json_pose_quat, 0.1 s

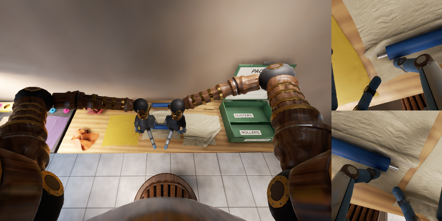R 496 -62 46, 0 0 -100, -42 -91 0, 45, tips 0 -32 179, 146 0 158, 0 32 179, -146 0 157. L 498 131 45, -1 0 -100, 42 -91 0, 45, tips 0 33 179, 146 0 158, 0 -32 178, -145 0 158. Base. Head 0 56. Camera 108 1 871, 56 0 -83, 0 -100 0
{"right": {"position": [0.496, -0.062, 0.046], "rotation": [0.002, -0.976, 0.217, 0.000], "gripper": 0.045, "thumb": [0.000, -0.032, 0.179], "index": [0.146, 0.000, 0.158], "middle": [0.000, 0.032, 0.179], "ring": [-0.146, 0.000, 0.157]}, "left": {"position": [0.498, 0.131, 0.045], "rotation": [0.001, 0.977, 0.215, -0.003], "gripper": 0.045, "thumb": [0.000, 0.033, 0.179], "index": [0.146, 0.000, 0.158], "middle": [0.000, -0.032, 0.178], "ring": [-0.145, 0.000, 0.158]}, "base": [0.000, 0.000, 0.000], "head": [-0.001, 0.978]}

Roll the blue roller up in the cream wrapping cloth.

{"right": {"position": [0.504, -0.063, 0.043], "rotation": [0.002, -0.976, 0.217, -0.001], "gripper": 0.046, "thumb": [0.000, -0.034, 0.179]}, "left": {"position": [0.507, 0.132, 0.042], "rotation": [0.000, 0.976, 0.216, -0.002], "gripper": 0.047, "thumb": [0.000, 0.034, 0.179], "index": [0.146, 0.000, 0.157], "ring": [-0.147, 0.000, 0.157]}}
